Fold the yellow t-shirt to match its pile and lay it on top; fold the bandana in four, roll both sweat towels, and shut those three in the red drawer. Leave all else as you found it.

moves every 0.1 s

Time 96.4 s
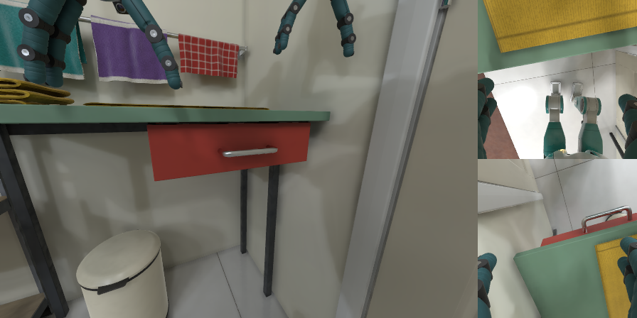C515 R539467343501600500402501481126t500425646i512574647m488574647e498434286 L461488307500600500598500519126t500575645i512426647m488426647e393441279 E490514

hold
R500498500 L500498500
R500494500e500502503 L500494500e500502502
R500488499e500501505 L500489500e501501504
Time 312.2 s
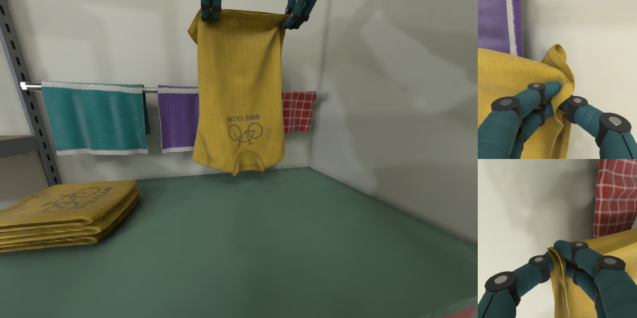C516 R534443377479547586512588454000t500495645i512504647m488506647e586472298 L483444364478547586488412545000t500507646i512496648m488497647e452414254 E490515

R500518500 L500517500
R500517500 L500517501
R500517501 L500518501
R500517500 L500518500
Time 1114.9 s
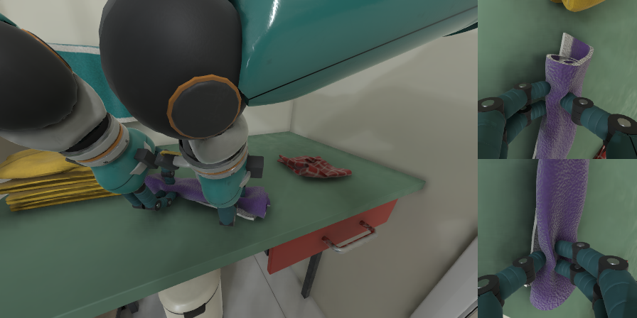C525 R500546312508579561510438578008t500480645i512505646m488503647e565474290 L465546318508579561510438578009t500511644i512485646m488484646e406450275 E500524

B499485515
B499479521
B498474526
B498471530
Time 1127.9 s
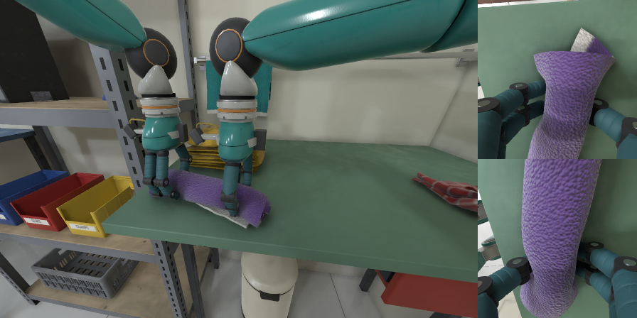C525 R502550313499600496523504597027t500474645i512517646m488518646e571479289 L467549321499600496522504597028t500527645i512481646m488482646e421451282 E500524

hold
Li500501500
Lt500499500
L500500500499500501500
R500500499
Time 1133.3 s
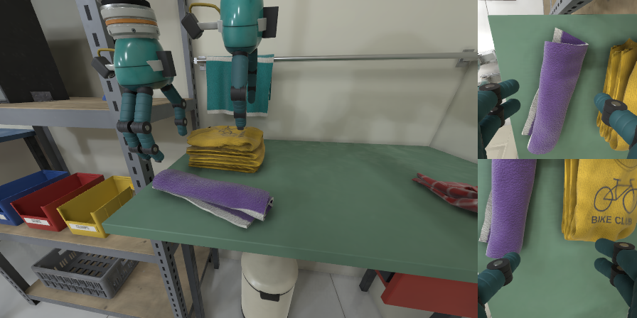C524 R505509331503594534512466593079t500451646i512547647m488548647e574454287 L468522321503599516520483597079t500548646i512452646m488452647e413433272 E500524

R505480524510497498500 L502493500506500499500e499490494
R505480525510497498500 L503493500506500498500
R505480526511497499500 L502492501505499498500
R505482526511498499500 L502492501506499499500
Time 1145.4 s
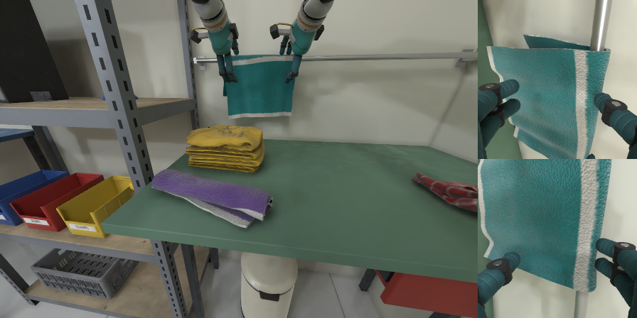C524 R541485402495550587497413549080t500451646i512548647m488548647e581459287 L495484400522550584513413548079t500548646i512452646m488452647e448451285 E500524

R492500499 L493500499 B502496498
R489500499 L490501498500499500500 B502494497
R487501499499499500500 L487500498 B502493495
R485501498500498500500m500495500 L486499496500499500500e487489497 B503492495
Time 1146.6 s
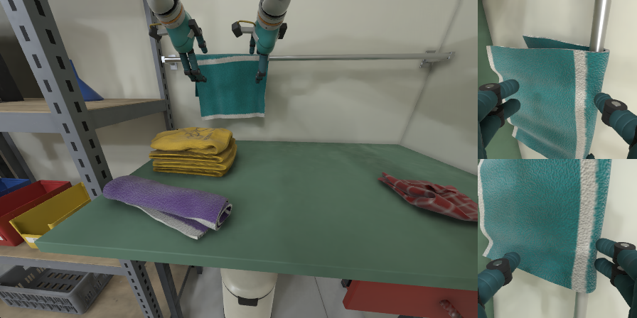C524 R515485398491550586494413549080t500451646i512548647m488548646e567459289 L470484393517550585510413549079t500548646i512452646m488452647e425440279 E500524

R471500495e482496501 L472500492500498500500e480491491 B506485490
R471501494500498500500e482499500 L472501492500498500500e481492490 B506485490
R472501494500498500500e482500500 L474500492500498500500 B505485490
R473500495500498500500e482500499 L473499492 B505485491
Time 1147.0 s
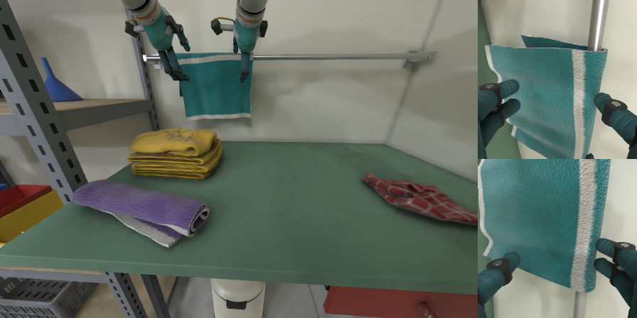C525 R502485395488550586493413549080t500451646i512548647m488548646e559458289 L457484389515550586508413549079t500548646i512452646m488452647e416437275 E500524

R474501494500498500500e482501499 L474501491500498501500 B505485491
R475500495500498500500e482500499 L475499492 B506486491
R476501495 L476501493499499500500 B505487492
R478501495499499500500 L477502493499498500500 B505488492
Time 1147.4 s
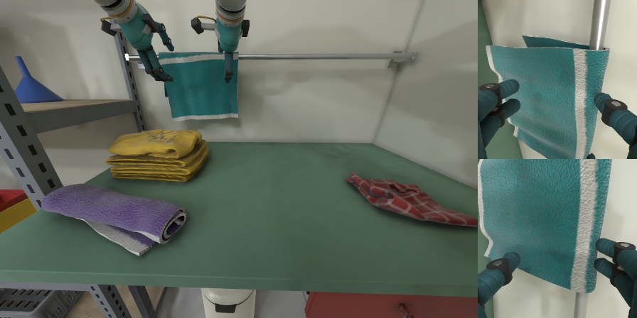C525 R491485392486550586491413549080t500451646i512548647m488548646e551458288 L446484385512550586507414550079t500548646i512452646m488452647e409435271 E500524

R479501495499498500500 L479499493 B504489493
R482501496 L483499494500499500500 B504490494
R485501496500499500500 L485500495500499500500 B503492495
R487501497 L487500496500499500500 B503493495
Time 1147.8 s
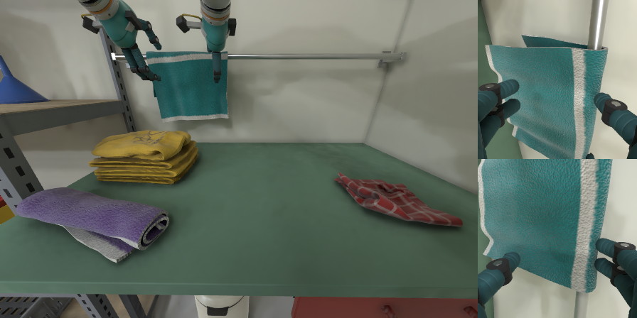C525 R484485390484550585490413549080t500451646i512548647m488548646e545459287 L439484383511550586507413550079t500548646i512452646m488452647e403435267 E500524

R489500498 L488500496 B502494496
R492500498500499501500 L492500497 B502495497
R496501499 L496500498
R498501500 L498500500
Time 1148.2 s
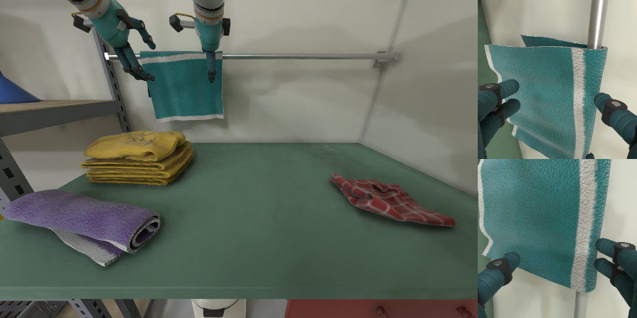C525 R481485389483549585490413548080t500451646i512548647m488548646e543459287 L436484381510550586506413550079t500548646i512452646m488452647e401435266 E500524

hold
Rm500496501 L499501500
hold
hold
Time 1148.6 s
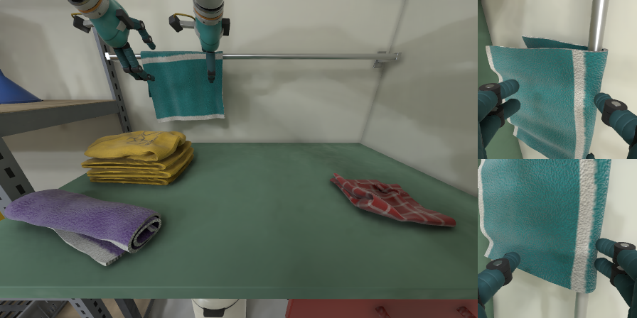C524 R481485389483549585490413548080t500451646i512548647m488548647e543459287 L436484381510550586506413550079t500548646i512452646m488452647e401435266 E500524

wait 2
R500500500500500500500
hold
Rm500496500 L500501501
L500502503
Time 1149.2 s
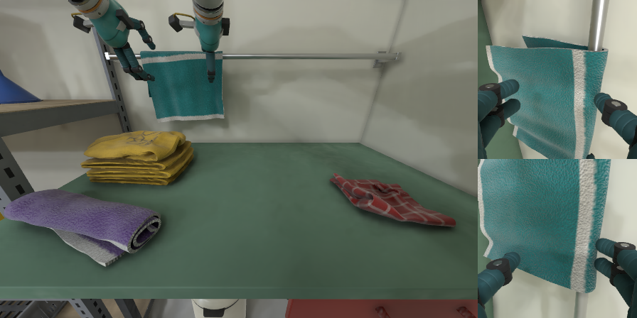C525 R481485389483549585490413548080t500451646i512548647m488548647e544459287 L436484381510550586506413550079t500548646i512452646m488452647e401435266 E500524

R500501501 L501503504
L501504505
L500503505
L500503505
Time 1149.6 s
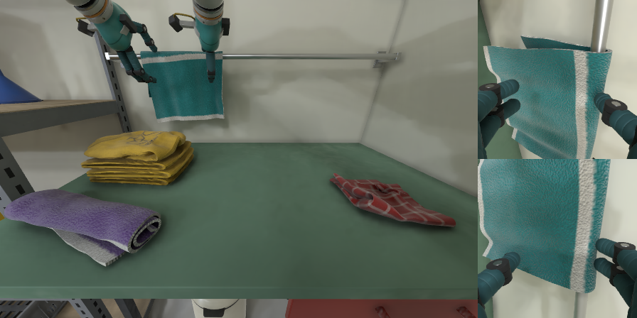C524 R481485389483549585490413548079t500451646i512548647m488548647e543459287 L436485383510550586506413550079t500548646i512452646m488452647e403436267 E500524

L500503505
Rm500497499 L500502505
L500499505
R500501501 L500498505
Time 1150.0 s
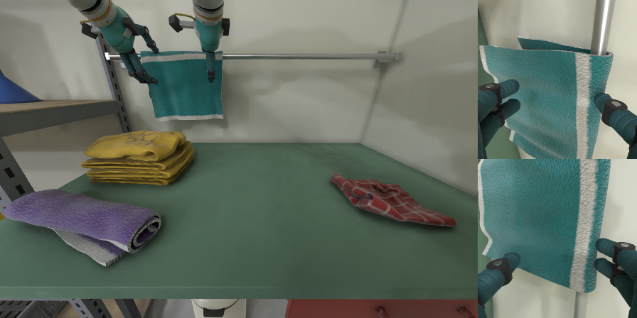C524 R481485389483549585490413548079t500451646i512548647m488548646e543459287 L436486385511550586506413550079t500548646i512452646m488452647e404437269 E500524

L500497506t500501499
L500498506
R500502501m500497501 L500499506
L499499506
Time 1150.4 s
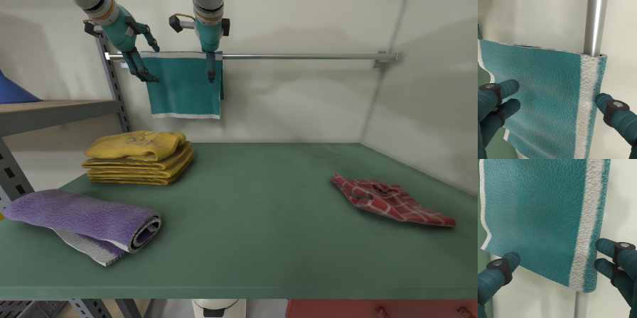C524 R481485390483549585490413548080t500451646i512548647m488548646e543459287 L436485388511550586506413550080t500549645i512452646m488452647e406437270 E500524

L500500505
hold
hold
hold
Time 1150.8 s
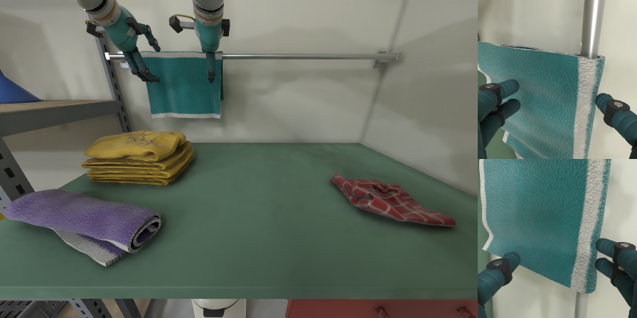C524 R481485390483549585490413548080t500451646i512548647m488549646e543459287 L436485389511550586506413550080t500549645i512452646m488452647e407437271 E500524

Rm500495501
hold
hold
Rm500495500
hold
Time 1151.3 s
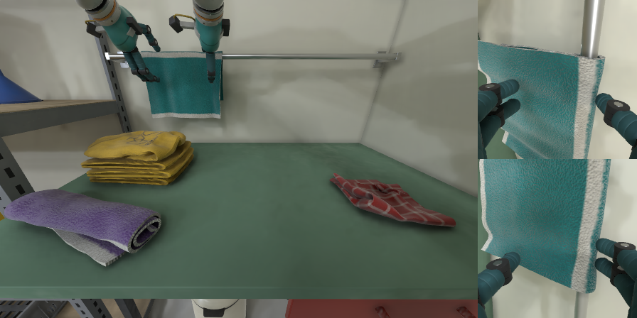C524 R481485390483549585490413548080t500451646i512548647m488549647e543459287 L436485389511550586506413550080t500550645i512452646m488452647e407437271 E500524

R501501500 L502500500
R507501500m500495500 L507501500
R513502501 L512502501
R516502501 L515502501
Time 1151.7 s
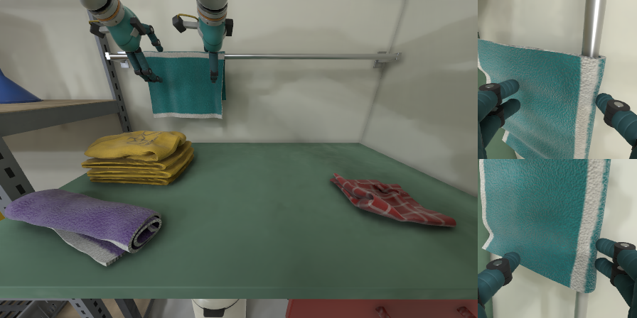C524 R483485390483549585490413548080t500451646i512548647m488548647e547459288 L439485389511550586506413550080t500550645i512452646m488452647e408437271 E500524

R516502501 L515501500t500499501
R516502501m500494500 L515501500
R515501500 L514500500
R515501500 L514500501
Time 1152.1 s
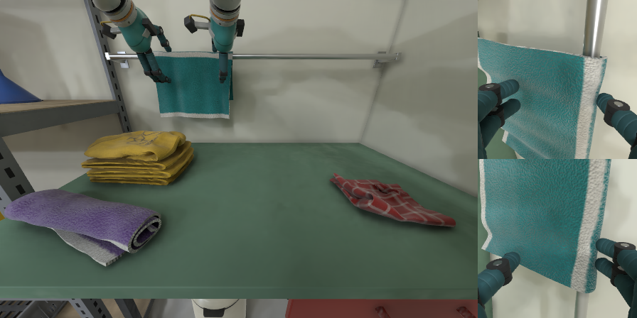C524 R489485390483549585490413548080t500451646i512548647m488548647e554459289 L445485389510550586506413550081t500550646i512452646m488452647e411437273 E500524

R516502501 L515501501t500498500
R516502501 L515501500t500498500
R516502501 L514501500
R516502501 L514500500t500497500
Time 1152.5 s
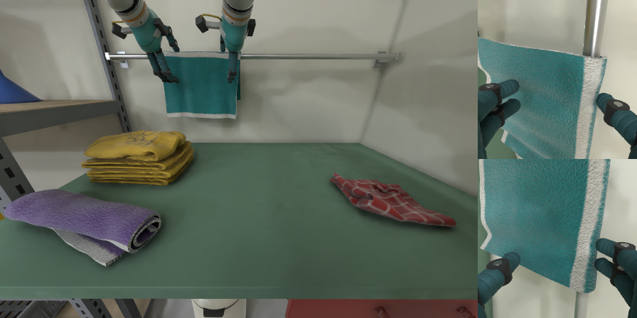C524 R495485390483549585490413548080t500451646i512548647m488548647e560459289 L452485389510550586506413549081t500550646i512452646m488452647e414437274 E500524

R516502501m500494500 L515501501
R516502501e513496499 L515501501
R516502501 L514501500t500497500
R516501501 L514501500
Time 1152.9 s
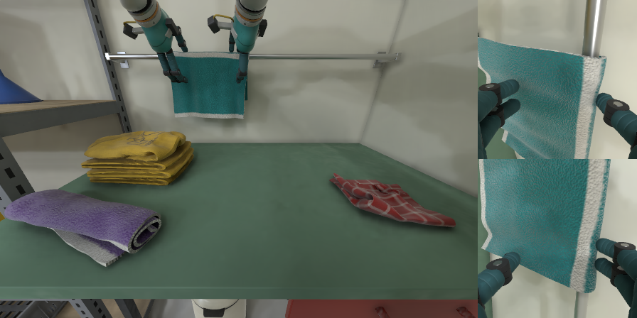C524 R502485390483549586490413548080t500451646i512548647m488548646e566458289 L458485389510550586506413549080t500550646i512452646m488452647e418438276 E500524

R514502501 L513501500t500497500
Le506497501
R503502501
L500501501
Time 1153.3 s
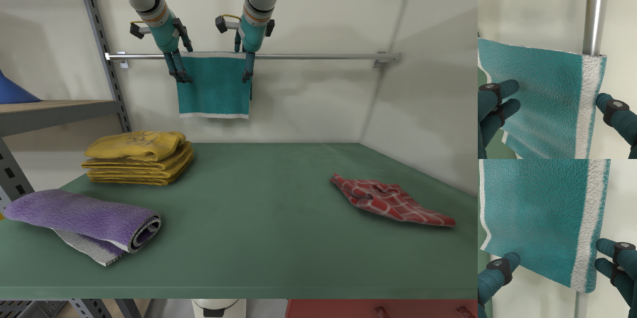C524 R505485390483549586490413548080t500451646i512548647m488548646e569458289 L461485389510550586506413549080t500550645i512452646m488452647e420437277 E500524

hold
hold
Lt500497500
hold
hold
hold
hold
hold
hold
Lt500497500
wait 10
Lt500497501
Rm500494501
hold
hold
Lt500497500
Rm500494500
hold
hold
hold
Lt500497499
hold
hold
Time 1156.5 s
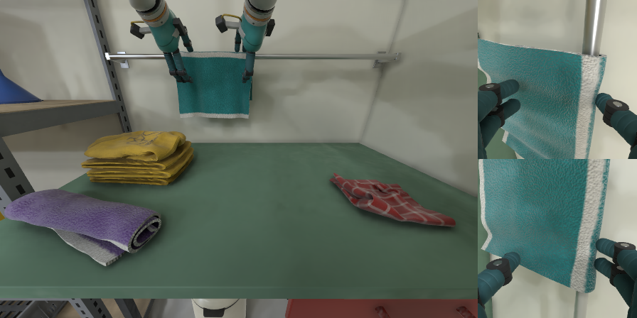C524 R505485390483549586490413548080t500451646i512548647m488548647e569458289 L461485390510550586506413549080t500549645i512452646m488452647e420437277 E500524

hold
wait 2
R507502501 L506501500
R513502501m500495499 L512501500t500497501
R516502501 L516501500
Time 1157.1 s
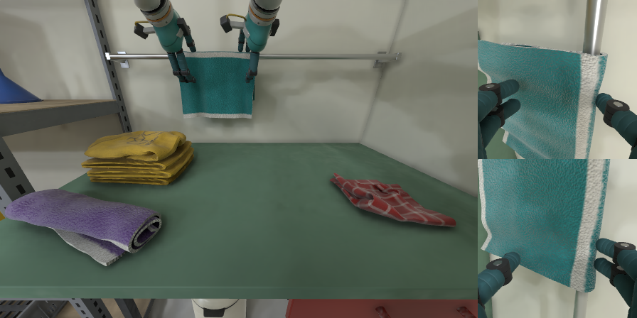C524 R509485390483549586490413548079t500451646i512548647m488548646e572458289 L464485389510550586506413549080t500549645i512452646m488452647e422437277 E500524

R516502500 L516501501
R516502500 L515501501
R515502501 L515501500499500499500
R516502501m500496501 L516501500
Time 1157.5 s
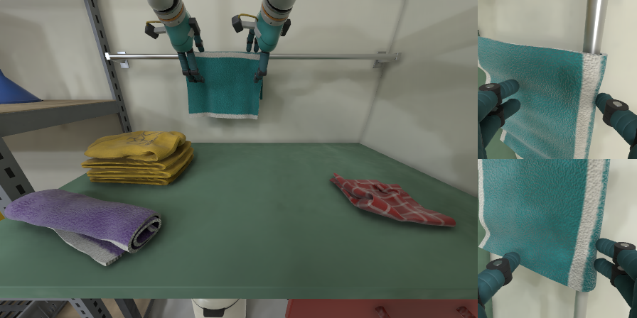C524 R515485390483549586490413548079t500451646i512548647m488547646e577458288 L471485390511550586506413550080t500549646i512452646m488452647e425437279 E500524

R516502501 L516501501500500500500
R516502501 L516501501
R515502501 L515502500
R516502501e511497497 L515502500t500497500
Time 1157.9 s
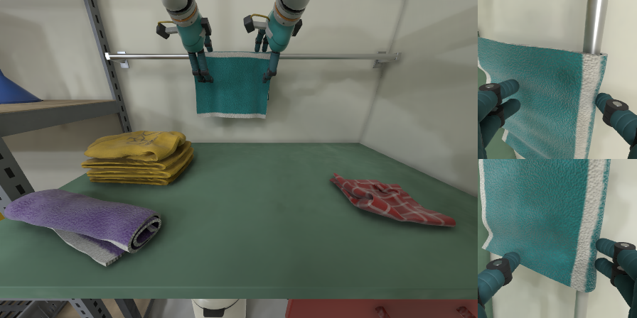C524 R521485390483549585490413548080t500451646i512548647m488548647e582458287 L477485390510550586506413549080t500549646i512452646m488452647e430438280 E500524

R516502501 L515501500
R516502501 L516501500
R515502501 L515501501
R516502501 L515502501
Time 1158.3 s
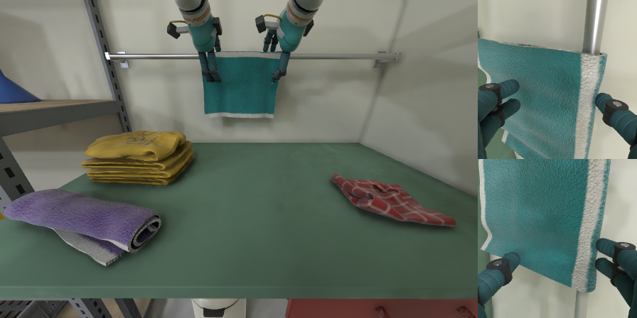C524 R528485390483549586490413548080t500451646i512548647m488549647e587458285 L483484390510550586506413549080t500549646i512452646m488452647e434438281 E500524

R514502501m500494500 L514502500
R509502501 L509501500
R504502501 L504501501
hold
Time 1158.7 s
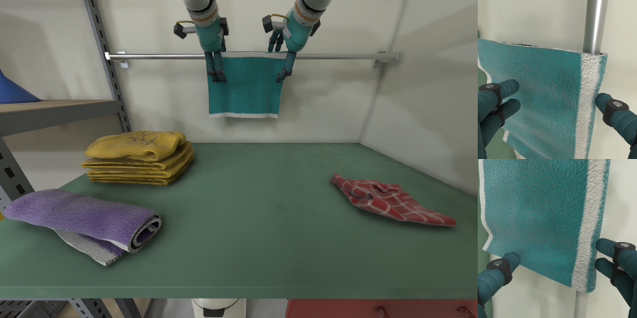C524 R531485391483549586490413548080t500451646i512548647m488548646e590458284 L487484390510549586506413549080t500549646i512452646m488452647e437439282 E500524

hold
Lt500497500
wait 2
R499496497500501500500 L500496497500500500500e500493497
R497491494501502500500 L500491493501500500500
R497492495 L500491495
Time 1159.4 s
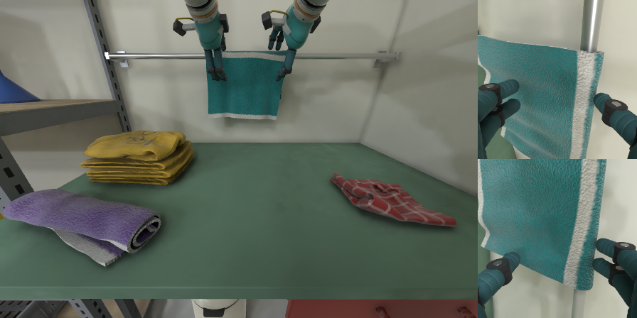C525 R530483389484548586491412547078t500451646i512548647m488544647e590457284 L487483388511549587506413548078t500547646i512452646m488452647e437436280 E500524

Rm500501500 Lt500501500
R500500500m500504500 Lt500502500
hold
Rm500503500
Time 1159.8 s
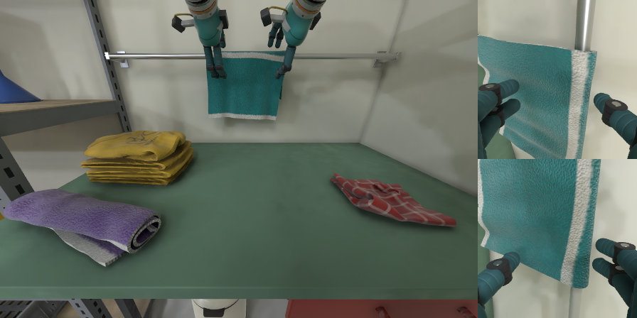C525 R530482389484548586491412547079t500451646i512548647m488546647e590456284 L487482388510549587506413548079t500548646i512452646m488452647e436436280 E500524

L500500499t500501500
hold
hold
hold
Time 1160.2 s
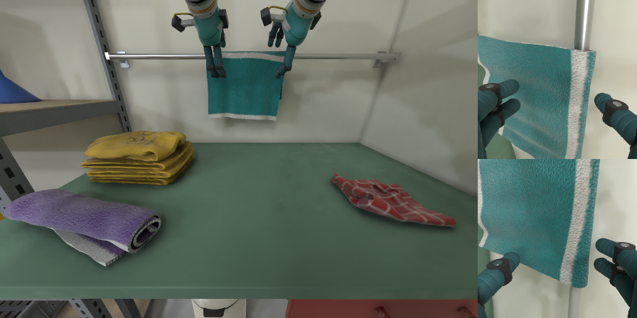C525 R530482389484548586491412547080t500451646i512548647m488547647e590456284 L487482388510549587506413548079t500549646i512452646m488452647e436436280 E500524

R497501492501501500500t500495500i500505500m500505500 L500501492502499500500t500505500i500495500m500495500
R494501483503503501500t500490500i500510500m500511500 L500501483503498499500t500510500i500490500m500490500
R493500480504504501500 L500500479504498499500
R492501481504504501500m500506500 L500500479504499500500
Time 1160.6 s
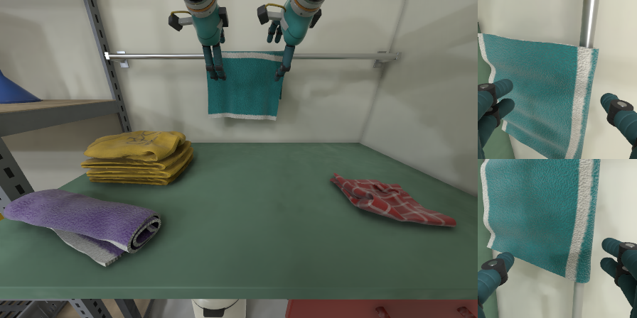C524 R528482383487545588493411544096t500443646i512556647m488556647e592457283 L487482382509545589504411545096t500557646i512444647m488444647e433433278 E500524

R493504485506504501500e502503500 L500504484506498500500
R493507490508504500500 L501507490508497499500
R494513495509504500500 L501514496508497499500
R495519498508503501500 L500518499508498499500
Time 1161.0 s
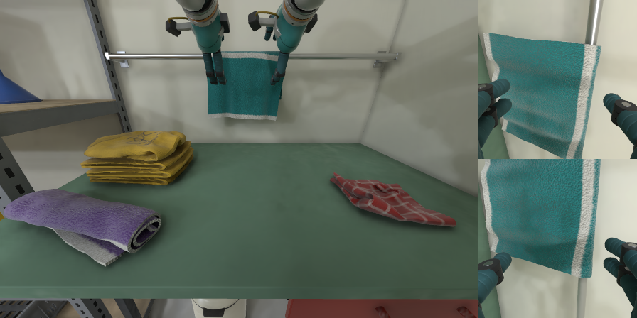C524 R525485378492535594496406534099t500442646i512558647m488558647e592460284 L487484377506535594502406535099t500559646i512443646m488442647e430436279 E500524

R497522499507502501500 L500523500508498499500
R497521500507502501500 L501522500507498499500
R497521500507502501500 L502522499506498500500
R497522500507502500500e495519502 L500522499507498500500e507519507
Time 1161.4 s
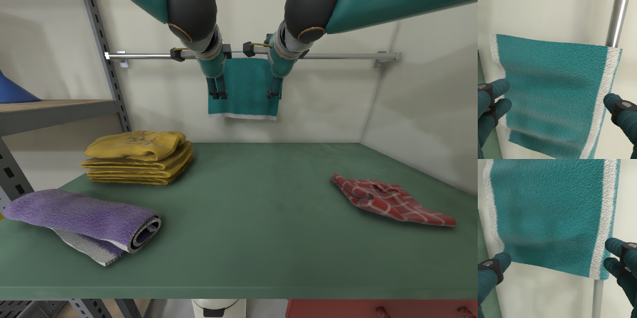C525 R524494378495524597499403524100t500441646i512558647m488558647e591470285 L487493377504525597501403525099t500559646i512443646m488442647e431445283 E500524

R498522501508502500500e494519502 L499522500508498499500
R498522502509501500500 L500522501509498499500
R498522502510501501500 L500523502510498500500
R499521503511501501500 L500522504511498500500
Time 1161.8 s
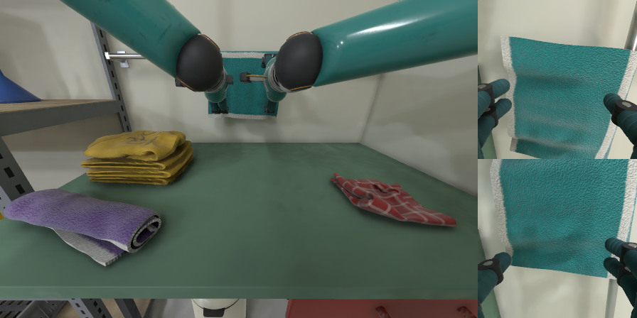C525 R523503378497511599500401511100t500441646i512558647m488558647e588480285 L487502377501511599500401511099t500559646i512443646m488442647e434455286 E500524

R499521505511501500500 L500522505511498500500
R499521506512501500500 L500522506511498500500
R499520507512500500500e485523499 L500521508512499500500
R500519507511500500500e485520499 L500519508511499500500
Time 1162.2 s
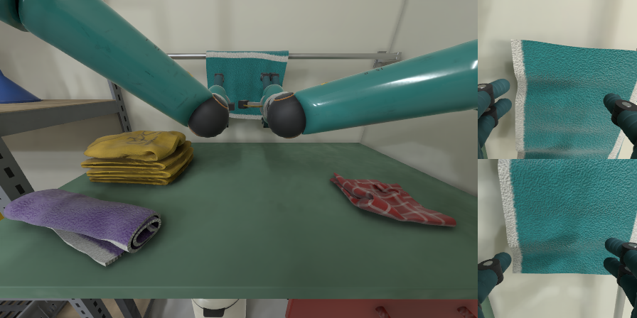C525 R523512381498494600500400494100t500441646i512558647m488558647e583491285 L487511380499494600500400494099t500559646i512443646m488442647e440470288 E500524

R500511504507500500500 L501511504507499500500
L501505501
L500499500
hold
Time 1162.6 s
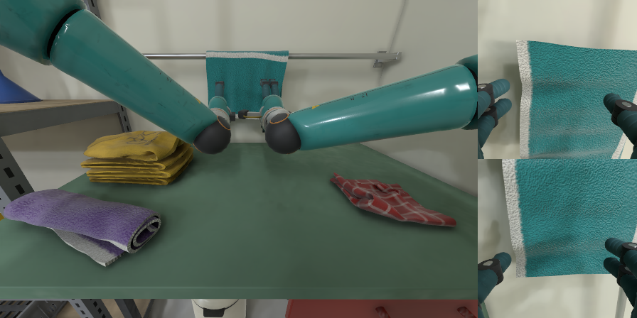C525 R523514382498488599500401488100t500441646i512558647m488558647e581494284 L487514382498487599500401487099t500559646i512443646m488442647e443475288 E500524

R500502500
hold
hold
R499501500
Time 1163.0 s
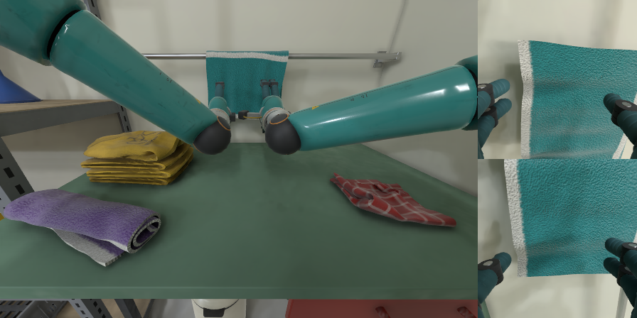C525 R523515382498488599500401488100t500441646i512558647m488558647e581494284 L487514381498488599500401488099t500559646i512443646m488442647e443475288 E500524

hold
hold
hold
R500499501502500500500 L500496501502500500500
R500499503503500500500 L500492503503500500500
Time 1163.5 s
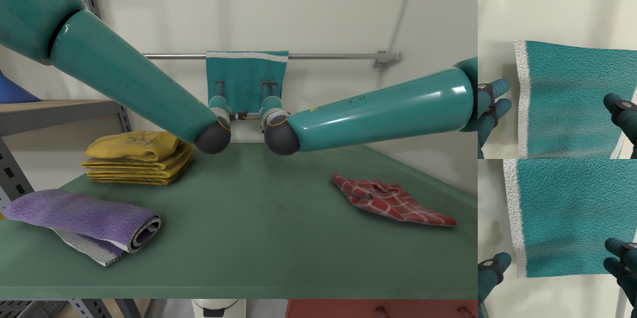C525 R522515382498486599500401486100t500441646i512558647m488558647e580495284 L487513382498486599500401486099t500559646i512443646m488442647e443475288 E500524

R500500505504500501500 L500492505504500500500
R500500507505500501500 L500492507505500500500
R500500509506500500500 L499496509506500500500
R499499510506500500500 L499499510505500500500
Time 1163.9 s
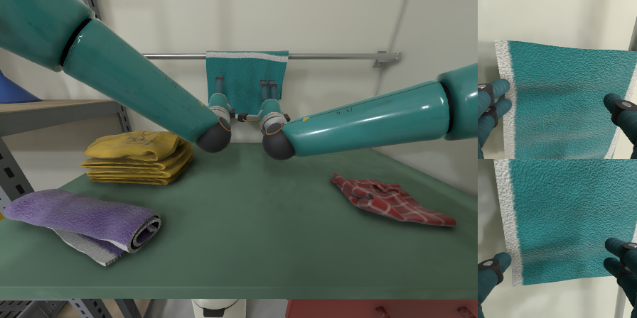C525 R522515386498479598500402479100t500441646i512558647m488558647e576497284 L487510385498478598500402478099t500559646i512443646m488442647e445477288 E500524

R500499511504500500500 L500501511504500500500
R500499511503500500500 L500499511504500500500
R500498511503500500500 L500499510503500500500
R499499510503500500500 L499500509502500500500
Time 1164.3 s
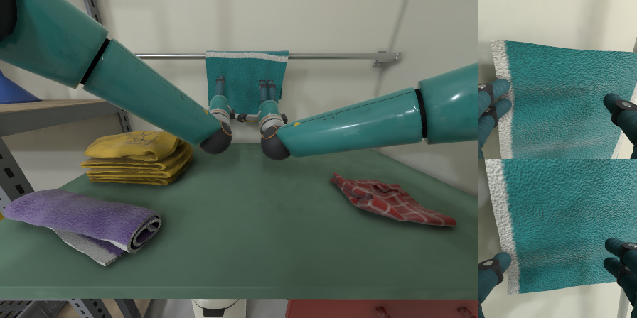C525 R522514390498473596501404473100t500441646i512558647m488558647e571499285 L487509390498473596500404473099t500559646i512443646m488442647e449482287 E500524

R500499506 L499500506
L500500502
hold
R500500500
hold
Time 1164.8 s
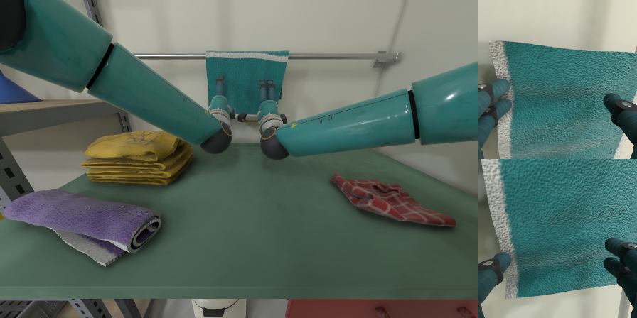C525 R522514391498473596501404473100t500441646i512558647m488558647e569499285 L487509391498473596500404473099t500559646i512443646m488442647e450484287 E500524

hold
R500499500
hold
R500499500
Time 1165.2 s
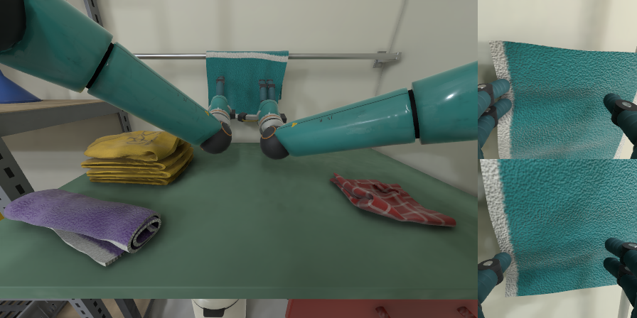C525 R522514391498473596501404473100t500441646i512558647m488558647e569499285 L487509391498473596500404473099t500559646i512443646m488442647e450484287 E500524

hold
hold
hold
R500499503t500510500i500492500m500492500 L500499503501500500500t500490500i500509500m500508500
R500499506501500500500t500513500i500488500m500489500 L499499506t500487500i500513500m500511500
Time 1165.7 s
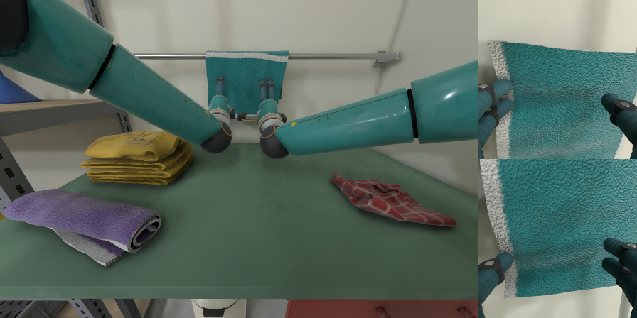C525 R522513392498472596500404472090t500447646i512554647m488554647e569499285 L487509392498472596500404472089t500553646i512447646m488446647e450484287 E500524

R500499507i500488500m500489500 L500500507501500500500i500513500m500511500
R499500507501500500500i500488500m500489500 L500500507i500512500m500512500
R500498506t500503500i500488500m500488500 L500498506t500497500i500512500m500512500
R500498504t500504500i500489500m500488500 L500497505t500496500i500506500m500512500
